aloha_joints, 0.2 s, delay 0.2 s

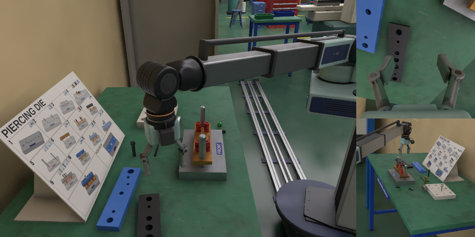R joints -65 97 248 251 0 -97 111, 455 861 127, 0 0 -100, -72 -70 0, 77. Torso joints 614. Base. Camera 175 1352 556, 39 -80 -46, -91 -42 -4
[-1.131, 1.687, 0.248, 0.251, 0.000, -1.692, 1.930, 0.81, 0.614, 0.000, 0.000, 0.000]

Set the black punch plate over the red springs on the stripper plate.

[-1.170, 1.630, 0.288, 0.290, -0.001, -1.633, 2.203, 0.87, 0.614, 0.000, 0.000, 0.000]
